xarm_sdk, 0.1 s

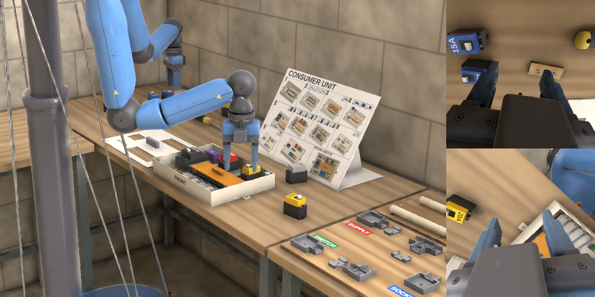R 417 -275 142, 0 0 -100, -98 19 0, 62. L 269 666 110, 0 0 -100, 30 -95 1, 62. Base. Camera 196 -2025 850, 9 93 -35, 100 -10 0
right.set_servo_cartesian([416.8, -274.7, 142.3, -179.9, 0.0, -100.9])
right.set_gripper_position(560)
left.set_servo_cartesian([268.5, 666.2, 109.9, 179.7, -0.1, 17.4])
left.set_gripper_position(560)
base.move(0.0, 0.0, 0.0)

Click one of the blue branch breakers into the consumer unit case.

right.set_servo_cartesian([416.7, -274.7, 142.3, -179.8, 0.0, -100.9])
left.set_servo_cartesian([255.2, 726.6, 111.5, 180.1, -0.3, 24.6])
